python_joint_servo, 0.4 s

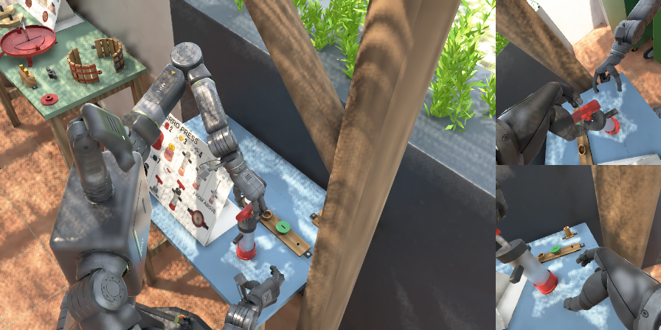R joints 42 44 -76 111 45 -21 74, 377 14 69, -22 79 -58, 97 26 -1, 79, tips 15 0 124, 24 93 126, 7 94 125, -10 40 66, -21 39 60. L joints 122 60 -121 138 72 -47 45, 345 141 230, 1 -1 -100, -76 66 -1, 42, tips 14 -19 125, 24 -75 125, 7 -75 125, -10 -41 61, -21 -40 56. Torso joints 381. Base. Camera 298 -715 1352, 3 68 -74, 100 -3 2
right.servo_j([0.737, 0.776, -1.329, 1.941, 0.787, -0.359, 1.298])
right.gripper.move(0.079)
right.move_thumb(0.015, 0.000, 0.124)
right.move_index(0.024, 0.093, 0.126)
right.move_middle(0.007, 0.094, 0.125)
right.move_ring(-0.010, 0.040, 0.066)
right.move_little(-0.021, 0.039, 0.060)
left.servo_j([2.136, 1.046, -2.109, 2.412, 1.265, -0.822, 0.784])
left.gripper.move(0.042)
left.move_thumb(0.014, -0.019, 0.125)
left.move_index(0.024, -0.075, 0.125)
left.move_middle(0.007, -0.075, 0.125)
left.move_ring(-0.010, -0.041, 0.061)
left.move_little(-0.021, -0.040, 0.056)
torso.move(0.381)
base.move(0.000, 0.000, 0.000)

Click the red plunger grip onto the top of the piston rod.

right.move_little(-0.022, 0.039, 0.059)
left.servo_j([2.173, 1.048, -2.086, 2.407, 1.335, -0.842, 0.755])
left.gripper.move(0.043)
left.move_thumb(0.015, -0.019, 0.125)
left.move_index(0.024, -0.076, 0.125)
left.move_middle(0.007, -0.075, 0.126)
left.move_ring(-0.010, -0.041, 0.064)
left.move_little(-0.021, -0.039, 0.059)
